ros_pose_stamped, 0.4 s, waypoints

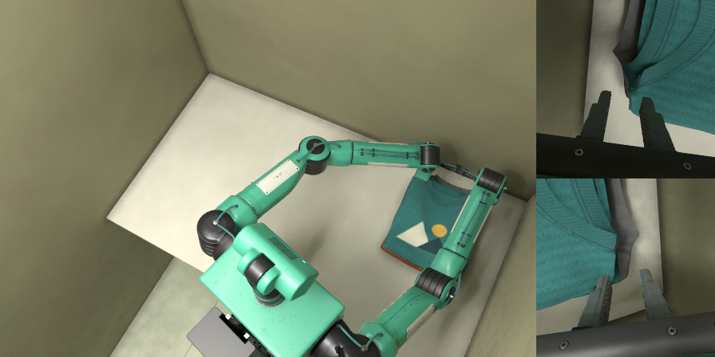R 831 -199 113, 27 2 -96, 93 25 27, 32. L 779 -1 108, 25 6 -97, -93 -25 -26, 32. Base. Camera -40 -313 1792, 23 39 -89, 69 -71 -13
right_pose: {position: {x: 0.8312, y: -0.1985, z: 0.1132}, orientation: {x: 0.604, y: 0.785, z: 0.091, w: 0.102}}
right_gripper: {position: 0.0316}
left_pose: {position: {x: 0.7790, y: -0.0007, z: 0.1080}, orientation: {x: -0.785, y: 0.606, z: -0.083, w: 0.101}}
left_gripper: {position: 0.0324}
base: {forward: 0.0000, left: 0.0000, turn_left: 0.000}

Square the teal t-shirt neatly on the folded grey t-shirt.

right_pose: {position: {x: 0.7400, y: -0.2135, z: 0.1254}, orientation: {x: 0.599, y: 0.787, z: 0.086, w: 0.120}}
left_pose: {position: {x: 0.6880, y: -0.0342, z: 0.1221}, orientation: {x: -0.784, y: 0.605, z: -0.087, w: 0.110}}
base: {forward: 0.0000, left: 0.0001, turn_left: 0.000}
